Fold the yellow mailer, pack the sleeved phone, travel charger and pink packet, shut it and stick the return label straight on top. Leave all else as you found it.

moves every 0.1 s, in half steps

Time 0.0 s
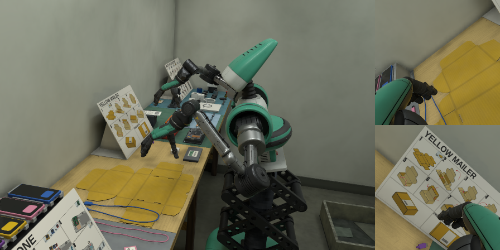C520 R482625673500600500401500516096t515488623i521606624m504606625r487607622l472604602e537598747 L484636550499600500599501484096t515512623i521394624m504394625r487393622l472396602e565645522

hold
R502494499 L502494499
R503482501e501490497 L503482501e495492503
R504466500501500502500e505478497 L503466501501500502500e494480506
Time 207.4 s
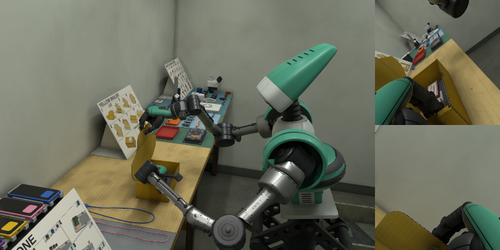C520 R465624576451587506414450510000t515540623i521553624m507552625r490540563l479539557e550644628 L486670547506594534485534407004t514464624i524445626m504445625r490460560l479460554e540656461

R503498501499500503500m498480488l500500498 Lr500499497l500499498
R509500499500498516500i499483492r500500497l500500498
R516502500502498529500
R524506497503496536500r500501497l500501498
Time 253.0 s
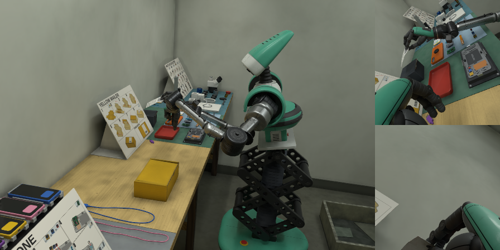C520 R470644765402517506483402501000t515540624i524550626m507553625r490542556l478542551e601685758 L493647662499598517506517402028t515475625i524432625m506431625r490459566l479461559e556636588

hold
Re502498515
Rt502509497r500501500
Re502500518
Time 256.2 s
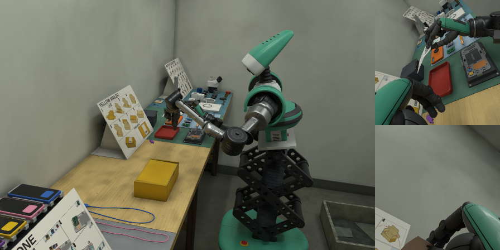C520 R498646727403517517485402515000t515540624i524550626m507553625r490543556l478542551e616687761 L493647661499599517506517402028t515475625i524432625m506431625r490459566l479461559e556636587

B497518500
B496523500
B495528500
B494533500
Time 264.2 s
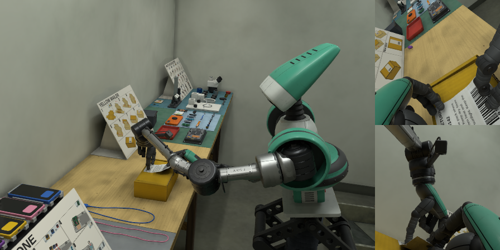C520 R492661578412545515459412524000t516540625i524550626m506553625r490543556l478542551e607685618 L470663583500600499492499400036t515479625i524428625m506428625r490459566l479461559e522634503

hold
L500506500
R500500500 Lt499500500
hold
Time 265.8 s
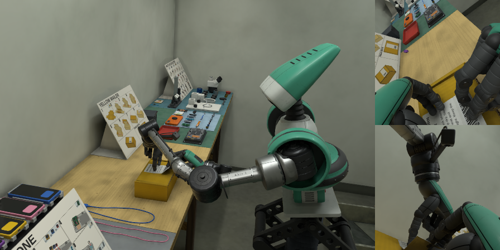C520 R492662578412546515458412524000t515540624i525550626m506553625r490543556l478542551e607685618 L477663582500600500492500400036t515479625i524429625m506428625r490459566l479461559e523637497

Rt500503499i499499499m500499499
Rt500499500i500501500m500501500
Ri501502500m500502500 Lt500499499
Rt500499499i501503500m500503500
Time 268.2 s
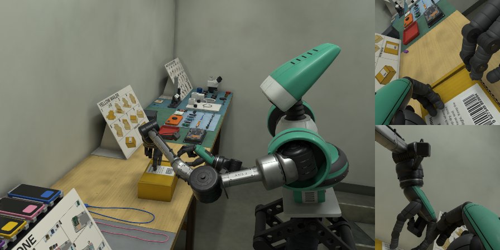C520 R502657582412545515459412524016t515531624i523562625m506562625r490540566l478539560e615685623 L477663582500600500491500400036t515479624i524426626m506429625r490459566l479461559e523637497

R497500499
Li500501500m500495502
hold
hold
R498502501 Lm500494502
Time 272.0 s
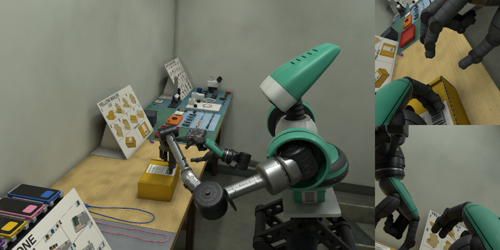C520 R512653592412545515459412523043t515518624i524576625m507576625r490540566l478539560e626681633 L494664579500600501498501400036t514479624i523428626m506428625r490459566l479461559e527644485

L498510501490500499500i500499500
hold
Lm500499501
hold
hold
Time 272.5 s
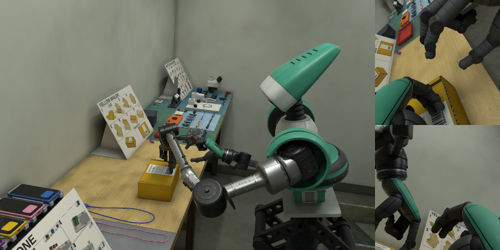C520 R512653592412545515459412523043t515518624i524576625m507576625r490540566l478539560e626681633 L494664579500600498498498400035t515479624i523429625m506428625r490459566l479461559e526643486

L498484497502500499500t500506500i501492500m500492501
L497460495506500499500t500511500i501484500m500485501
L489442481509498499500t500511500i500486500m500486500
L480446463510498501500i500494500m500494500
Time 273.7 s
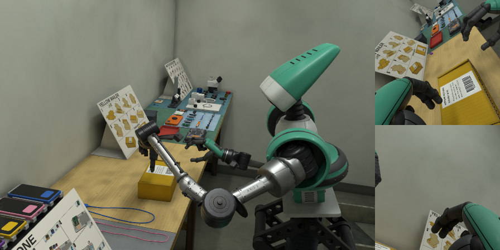C520 R512653592412545515459412523043t515518624i524576625m507576625r490540566l478539560e626681633 L477644548499598518504518402060t515491624i524416625m506416625r490459566l479461559e531639467

hold
hold
L501500502
R500494500 L501494502
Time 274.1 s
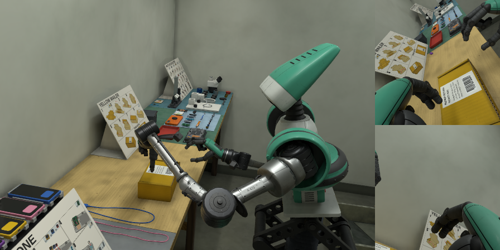C520 R512653592412545515459412523043t515518624i524576625m507576625r490540566l478539560e626681633 L477644548499598518504518402060t515491624i524416625m506416625r490459566l479461559e531638467

R502480499e503484498 L503480501e504490510
R502460499501500502500e506464494 L503460501e509476518
R504444500e507450493 L504444500e511462522
R504442500e505452492 L504440500e509458523
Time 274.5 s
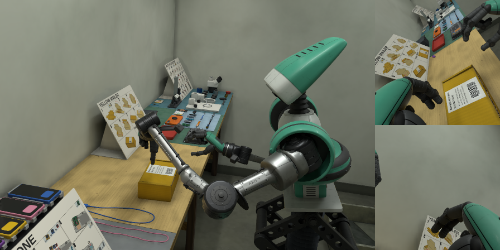C520 R513644592412544515459412523043t515518624i524576625m507576625r490540566l478539560e626675632 L478635548499598518504518402060t515491624i524416625m506416625r490459566l479461559e532634470

R500450500e503454493 L500450500e509458518
R498456501e504454495 L498458501e511458514
R498462501e505454497 L498462501e511460514
R500462500e505454497 L500460500e511462514
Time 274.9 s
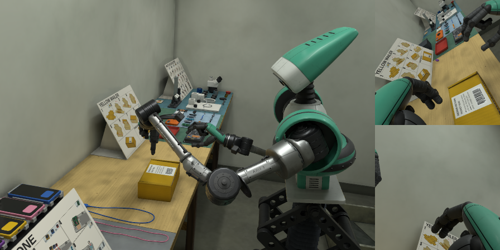C520 R512635592412545515459412523043t515518624i524576625m507576625r490540566l478539560e627666631 L477625548499598518504518402060t515491624i524416625m506416625r490459566l479461559e534625473

R500462500e505454497 L500464500e512462516
R500470500499500498500e508452498 L500474500e514466515
Re508466498 L498490501e510482513
Le505496509
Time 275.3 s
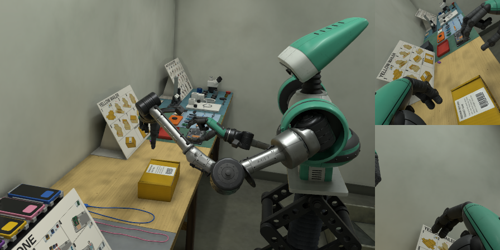C520 R513630592412545515459412523043t515518624i524576625m507576625r490540566l478539560e628657630 L477621548499598518504518402060t515491624i524416625m506416625r490459566l479461559e536619476

hold
hold
hold
R500498500
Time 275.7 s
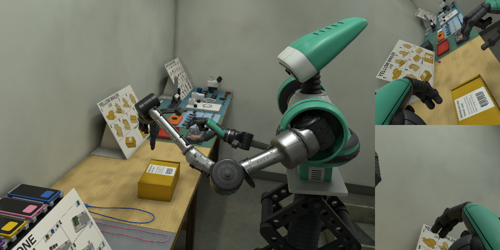C520 R512631592412545515459412523043t515518624i524576625m507576625r490540566l478539560e628657630 L477622548499598518504518402060t515491624i524416625m506416625r490459566l479461559e536619477

hold
hold
hold
hold
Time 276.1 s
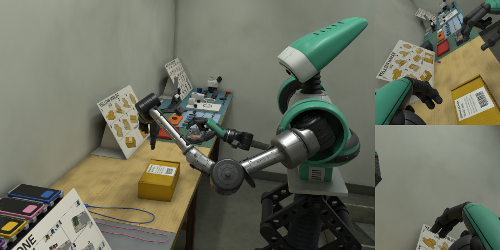C520 R512631592412545515459412523043t515518624i524576625m507576625r490540566l478539560e628657630 L477622548499598518504518402060t515491624i524416625m506416625r490459566l479461559e536619477

hold
hold
hold
hold
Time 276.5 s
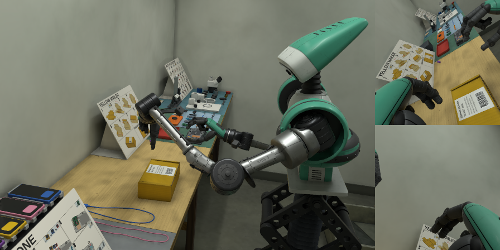C520 R512631592412545515459412523043t515518624i524576625m507576625r490540566l478539560e628657630 L477622548499598518504518402060t515491624i524416625m506416625r490459566l479461559e536619477

done
